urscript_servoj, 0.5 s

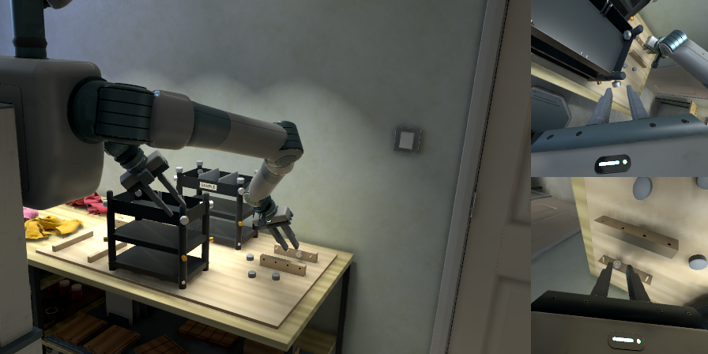R joints 79 27 -124 71 47 -53 -109, 787 -328 860, 48 -32 -81, 0 93 -37, 32. L joints 75 4 -101 138 33 -99 173, 404 -114 1071, 51 -35 -79, 50 -62 60, 34. Torso joints 867. Base. Camera -626 -879 1511, 87 41 -26, 44 -90 5
servoj([1.3798, 0.4643, -2.1685, 1.2369, 0.8233, -0.9242, -1.9105]) # right
rq_move(191) # right
servoj([1.3135, 0.0748, -1.7607, 2.4162, 0.5759, -1.7253, 3.0209]) # left
rq_move(187) # left
set_torso([0.867])
set_base([0.000, 0.000, 0.0000])

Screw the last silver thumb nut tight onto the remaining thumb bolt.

servoj([1.3359, 0.4499, -2.1769, 1.1555, 0.7933, -0.8704, -1.9166]) # right
servoj([1.2066, 0.0963, -1.7613, 2.3823, 0.4468, -1.7171, 3.0136]) # left
